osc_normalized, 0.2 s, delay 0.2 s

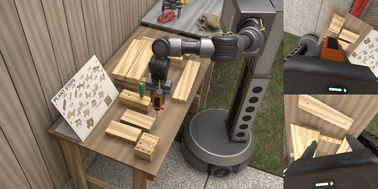R 428 -288 313, 0 -1 -100, -98 -22 0, 95. L 526 532 358, 0 0 -100, 97 -23 0, 42. Base. Camera 574 1499 1338, 2 -72 -70, -100 -3 0

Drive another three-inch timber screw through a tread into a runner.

[-0.003, 0.000, 0.001, 0.000, 0.000, 0.000, -0.72, 0.002, -0.002, 0.002, 0.000, 0.000, 0.000, 0.53, 0.000, 0.000, -0.060]
